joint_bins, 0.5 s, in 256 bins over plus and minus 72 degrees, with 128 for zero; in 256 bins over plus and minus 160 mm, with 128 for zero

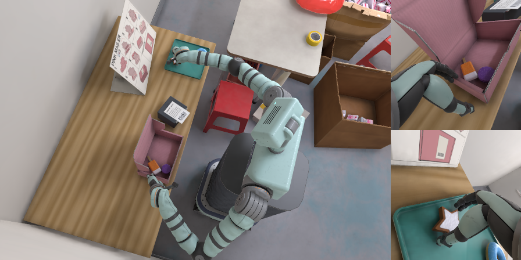R joints 51 48 -37 52 50 -80 95, 616 -493 820, 0 0 -100, 53 -85 0, 68, tips 13 -1 105, 17 80 105, 4 80 105. L joints 23 51 -15 114 90 -87 43, 444 222 890, -21 -23 -95, -90 42 9, 60, tips 13 -3 104, 18 -76 106, 3 -75 105. Torso joints 254. Base. Camera 303 481 2380, 4 -36 -93, -94 -32 8

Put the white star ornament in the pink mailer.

128 128 128 128 128 128 128 103 128 134 128 128 123 128 128 125 127 128 128 128 128 128 128 128 193 128 128 128 128 128 128 128 128 128 128 128 128 128
